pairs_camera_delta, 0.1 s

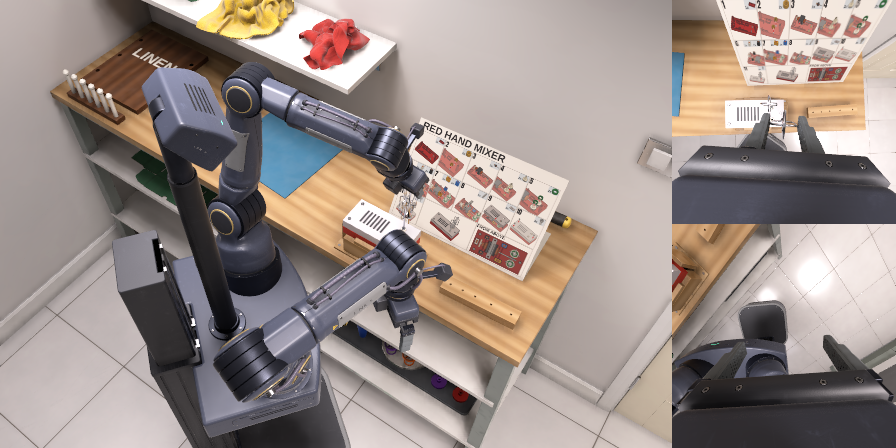R 115 190 1295, 2 61 79, 29 75 -59, 110. L 173 -83 1515, 31 30 90, 74 51 -43, 38. Base. Camera 1484, -2 -62 -79

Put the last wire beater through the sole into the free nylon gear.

R: position x=+0 y=+0 z=+0 rotation rx=-0.1 ry=+0.1 rz=-0.1 | L: position x=-23 y=+2 z=+23 rotation rx=+0.4 ry=-3.2 rz=-3.8 grip=-6 | base forward=+0 left=+0 turn_left=+0.0
